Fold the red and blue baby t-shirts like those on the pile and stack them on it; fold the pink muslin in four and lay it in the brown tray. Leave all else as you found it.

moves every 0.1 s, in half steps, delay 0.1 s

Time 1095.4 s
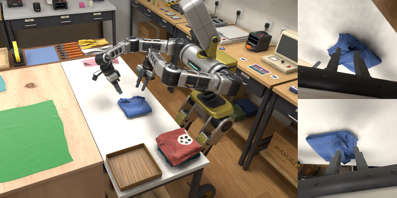C536 R468713554542591495458524588034e481668619 L496713565471593479583514446032e532655508

R502500497502498497500 L499500497509466508505
R502500497 L502500497509466508500
R502500497501498498505 L502498497509466508500
R500498496502498497500 L499498497510466506500
R500498496500498496503 L499500497510466506505
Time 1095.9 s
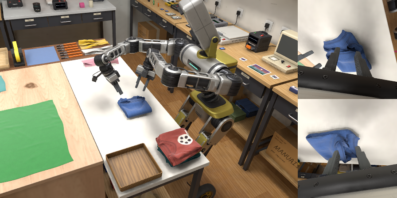C536 R469713554545589497457524587039e481668617 L496713565471593478594524477037e532656508

R502500497500498496500 L499500497509466508500
R502500497502498497500 L501500498508466510503e499510497
R502500497 L501500498508466510500
R502500497501500498505 L500500496508466510500
R502502497502500497500 L499500497509466508500
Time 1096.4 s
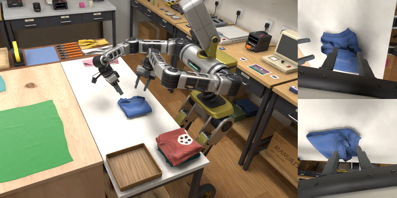C536 R469712553547588499457524587042e481668615 L496713564471593476595532507045e532657508

R503502495502498497500 L499500497509466508504
R505500496502498497500 L499502497508464510500
R504500498502500497505 L499502497508464510503
R504500498502500497500 L499500497508466510500
R502502497504498498500 L500500496509466508500
